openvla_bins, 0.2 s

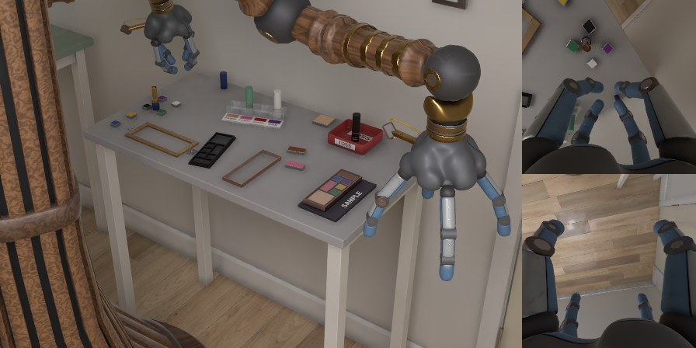R 291 89 1302, 4 84 54, 100 -1 -6, 195, tips 0 -110 179, 109 0 179, 0 109 179, -109 0 179. L -224 -308 2152, 16 67 72, -83 -31 47, 36, tips 0 27 179, 27 -1 179, 0 -28 179, -27 0 179. Camera 1017, -2 -84 -54

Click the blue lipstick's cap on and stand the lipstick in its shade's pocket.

128 128 128 128 128 128 255 128 128 128 128 128 128 128 128 128 128 128 128 155 116 140 127 101 86 47 128 128 128 128 128 128 128 128 128 128 128 128
